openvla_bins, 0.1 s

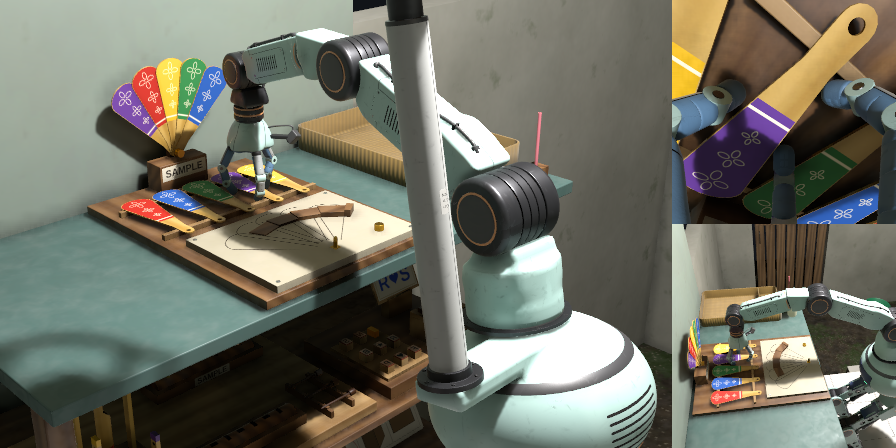R -172 -73 1996, 1 91 40, -61 32 -72, 61, tips 0 -39 147, 33 19 147, -33 19 147. Base. Camera 773, -1 -92 -40

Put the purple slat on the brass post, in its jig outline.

128 128 128 128 128 128 83 128 128 128 128 128 128 128 128 128 128 128 128
